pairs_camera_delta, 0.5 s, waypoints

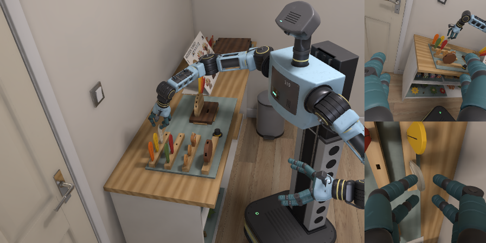R -116 9 1656, -20 67 71, -94 -33 5, 21, tips 19 -18 131, 19 19 131, -19 18 131, -19 -18 131. L 339 192 1056, -81 -4 59, 38 -80 46, 112, tips 19 66 131, 19 -66 131, -19 -66 131, -19 66 131. Base. Camera 1125, -10 -81 -58

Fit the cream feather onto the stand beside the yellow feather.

R: position x=+4 y=+32 z=+23 rotation rx=+0.0 ry=-0.1 rz=+0.0 grip=-13 thumb thumb_x=+0 thumb_y=+7 thumb_z=+0 index index_x=+0 index_y=-7 index_z=+0 middle middle_x=+0 middle_y=-9 middle_z=+0 ring ring_x=+0 ring_y=+9 ring_z=+0 | L: position x=+0 y=+0 z=+0 rotation rx=+0.0 ry=+0.0 rz=+0.0 | base forward=+0 left=+0 turn_left=+0.0
